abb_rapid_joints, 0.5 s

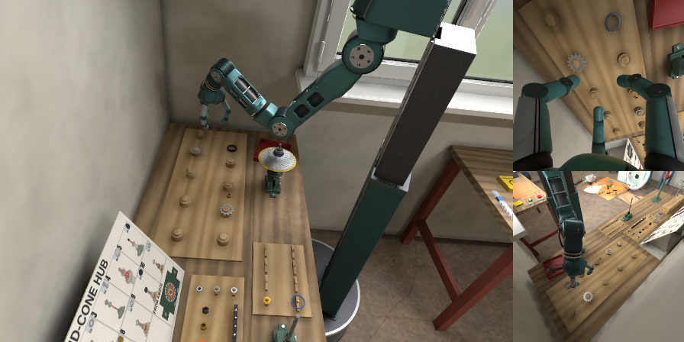R joints -6 26 101 -21 -92 -153, 548 9 204, -2 0 -100, -88 47 1, 65, tips 0 -41 152, 35 20 153, -35 20 153. Torso joints 728. Base. Camera -16 937 914, 27 -70 -66, -89 -44 11
MoveAbsJ [-5.9,25.6,100.6,-21.0,-92.2,-153.4], vmax, fine, tool0;
g_MoveTo 65.2;
Set_thumb [0.0,-41.3,152.2];
Set_index [35.3,20.4,152.6];
Set_middle [-35.1,20.3,152.7];
Set_torso [727.8];
Set_base [0.0,0.0,0.0];

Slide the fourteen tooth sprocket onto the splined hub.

MoveAbsJ [-5.6,31.3,70.5,-23.4,-69.3,-142.4], vmax, fine, tool0;
g_MoveTo 65.5;
Set_thumb [0.0,-41.1,152.6];
Set_index [35.3,21.1,152.7];
Set_middle [-35.5,20.2,152.8];
Set_base [0.1,0.0,0.0];
